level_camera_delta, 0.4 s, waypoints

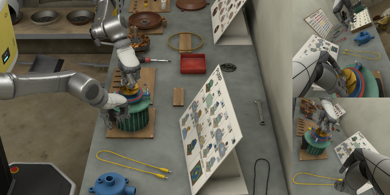R -145 1020 1254, 0 100 0, 76 0 65, 13, tips 15 30 134, 16 71 135, 7 47 81, -11 43 72. L -112 1060 1531, -1 100 1, -49 -1 87, 6, tips 17 -35 122, 18 -67 123, 7 -48 71, -11 -45 63. Base. Camera 1246, -2 59 81, 100 4 0

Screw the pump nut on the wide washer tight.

R500500500500500500499t500500500i500500500m500500499r500500500 L500500499499390499498t500498500i500501500m499500510r500501509 B500499500
